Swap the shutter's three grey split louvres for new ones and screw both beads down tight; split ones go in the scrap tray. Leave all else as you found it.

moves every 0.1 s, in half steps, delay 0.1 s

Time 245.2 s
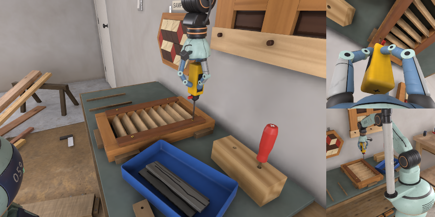C528 R527555401504600503445500583031t500474645i518498641m492526641e453461360

R504494497500452500500i480495489m521474483
R506496497500458500500t500523489i482493489m525476481
R505496498500474500500i484491489m529478479
R503496499498490499500
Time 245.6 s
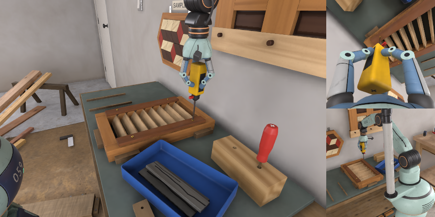C528 R527555400502600504420499560029t500475645i514501641m484524643e454461360

Rt499523489i485491489m529479479
hold
Rt499523489i485491490m527480481
hold
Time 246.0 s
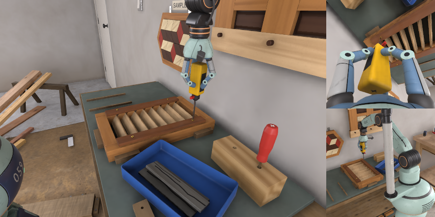C528 R528555400502600504418500557029t500475645i515500641m488525642e454462360

Rt499523489i485491490m524481483
Rt499523489i485490490
R498494499500508500500t499523488i485490489m522481484
R495494502500542500500t499523489
